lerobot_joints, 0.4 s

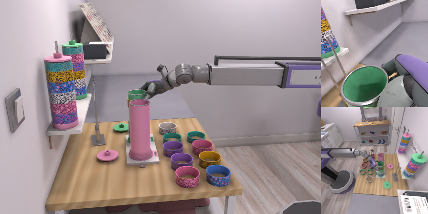R joints 3 92 279 -37 -44 107, 987 -110 209, 72 16 -67, 22 -98 0, 82, tips 15 -1 122, 21 97 121, 4 95 123, -12 92 119, -28 91 104. Torso joints 593. Base. Camera 1061 1104 611, -13 -93 -34, -99 14 0
{"j1.pos": 2.8, "j2.pos": 91.6, "j3.pos": 278.7, "j4.pos": -37.2, "j5.pos": -44.4, "j6.pos": 107.3, "grip.pos": 88, "thumb_x.pos": 15.3, "thumb_y.pos": -0.8, "thumb_z.pos": 122.1, "index_x.pos": 21.1, "index_y.pos": 96.9, "index_z.pos": 121.1, "middle_x.pos": 4.0, "middle_y.pos": 94.6, "middle_z.pos": 122.8, "ring_x.pos": -12.3, "ring_y.pos": 91.7, "ring_z.pos": 119.4, "little_x.pos": -28.3, "little_y.pos": 91.1, "little_z.pos": 103.5, "t1.pos": 593.0, "forward.pos": 0.0, "left.pos": 0.0, "turn_left.pos": 0.0}

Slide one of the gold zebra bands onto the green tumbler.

{"j1.pos": 2.8, "j2.pos": 86.6, "j3.pos": 280.2, "j4.pos": -40.5, "j5.pos": -40.6, "j6.pos": 111.9, "grip.pos": 71, "thumb_x.pos": 16.0, "thumb_y.pos": 13.5, "thumb_z.pos": 122.8, "index_x.pos": 20.9, "index_y.pos": 89.7, "index_z.pos": 122.7, "middle_x.pos": 4.0, "middle_y.pos": 89.6, "middle_z.pos": 122.9, "ring_x.pos": -12.3, "ring_y.pos": 91.5, "ring_z.pos": 119.5, "little_x.pos": -28.3, "little_y.pos": 91.8, "little_z.pos": 103.1, "t1.pos": 593.0, "forward.pos": 0.0, "left.pos": -0.1, "turn_left.pos": 0.0}
